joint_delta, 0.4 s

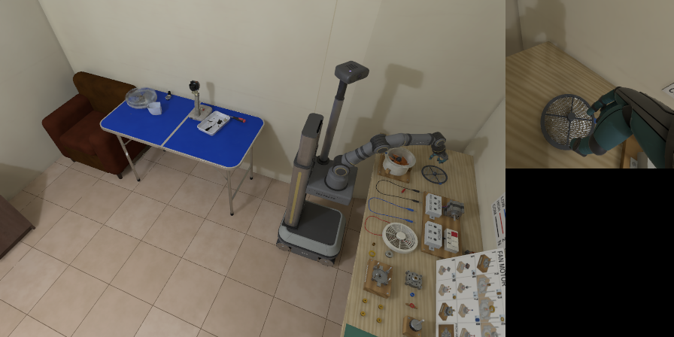R joints -5 29 24 66 -15 57 36, 573 217 132, -15 26 -95, 98 -5 -17, 29, tips 12 11 104, 13 68 106, 5 37 62. Torso joints 397. Base. Camera -9 -1300 1421, -24 61 -75, 93 37 0

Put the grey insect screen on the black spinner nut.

R605663623410596424150501t500500500i500501500m500500500 B500500500
